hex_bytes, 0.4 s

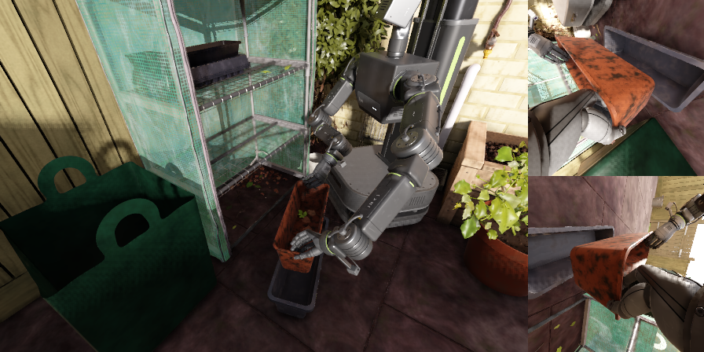R 155 630 838, -71 68 20, -16 12 -98, 0, tips 13 35 104, 17 47 105, 4 44 105, -10 39 101, -23 43 92. L 73 630 487, -80 59 -8, -12 -29 -95, 5, tips 13 -33 104, 18 -51 105, 4 -49 106, -10 -43 101, -23 -46 92. Camera 962, -2 57 82, 100 4 0

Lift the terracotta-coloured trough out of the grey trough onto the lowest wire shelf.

6927BD6B2800800800FFF8008008008008008008008008008008008008008008006878916D3800800800FFF800800800800800800800800800800800800800800800
